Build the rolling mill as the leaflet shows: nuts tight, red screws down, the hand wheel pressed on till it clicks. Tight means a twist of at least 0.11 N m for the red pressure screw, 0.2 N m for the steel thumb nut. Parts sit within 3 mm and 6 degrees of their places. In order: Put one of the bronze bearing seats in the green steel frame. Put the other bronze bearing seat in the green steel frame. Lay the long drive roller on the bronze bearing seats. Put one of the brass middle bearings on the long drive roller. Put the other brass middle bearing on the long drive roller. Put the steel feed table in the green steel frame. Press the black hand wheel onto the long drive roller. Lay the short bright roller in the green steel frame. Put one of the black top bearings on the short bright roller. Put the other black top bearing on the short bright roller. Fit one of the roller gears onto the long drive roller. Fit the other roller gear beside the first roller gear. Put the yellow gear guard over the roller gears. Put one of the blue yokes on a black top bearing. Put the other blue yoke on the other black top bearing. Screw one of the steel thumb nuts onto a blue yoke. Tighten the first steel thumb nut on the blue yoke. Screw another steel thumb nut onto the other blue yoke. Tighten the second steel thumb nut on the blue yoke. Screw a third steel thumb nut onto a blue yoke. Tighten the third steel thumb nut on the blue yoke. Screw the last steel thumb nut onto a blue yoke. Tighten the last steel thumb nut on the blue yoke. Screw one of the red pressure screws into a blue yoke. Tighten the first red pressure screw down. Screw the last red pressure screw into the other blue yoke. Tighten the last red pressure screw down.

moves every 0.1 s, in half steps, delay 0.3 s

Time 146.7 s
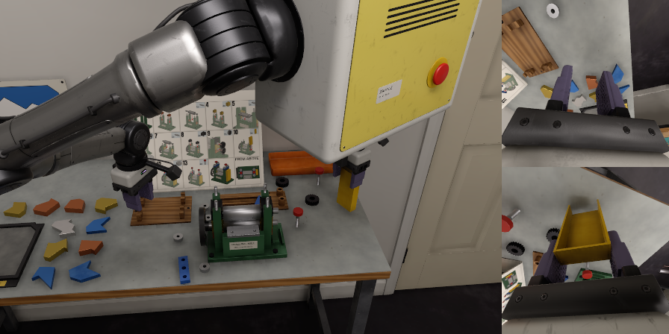C535 R567680490500600500557500418056e627592526 L435664447500600500457500410035e406586377

R498514499
R501512498
R500508500
hold
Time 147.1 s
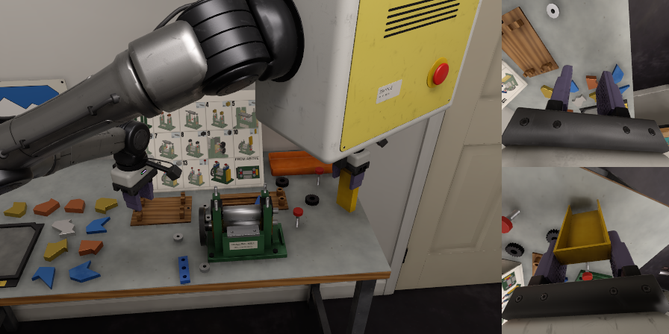C535 R566681490501600501557500418056e626593526 L435664447500600500457500410035e406586377

hold
hold
R502500501500500500515
R502500501500500500506
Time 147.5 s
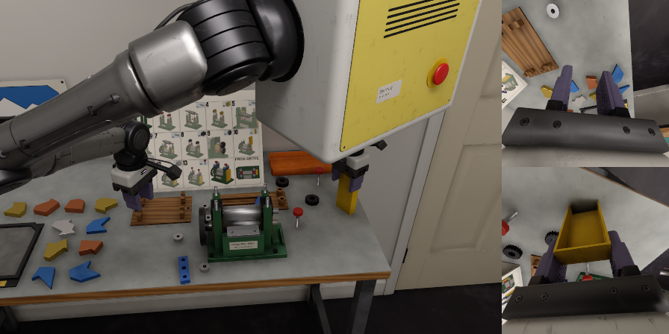C535 R566683490501600501557500418056e625594526 L435664447500600500456500410035e406586377

hold
hold
hold
hold
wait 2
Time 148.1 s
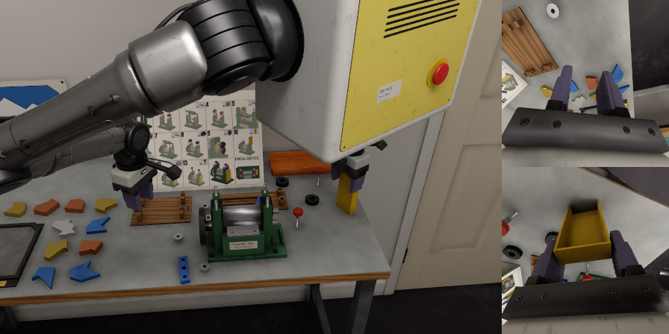C535 R567683490501600501557500418062e626594526 L435664447500600500457500410035e406586377

R500482500
R498466499
R497456501501502498500
R494456503500504496500e498482511
R486468508502510489500e478492515
R476482514502518480500
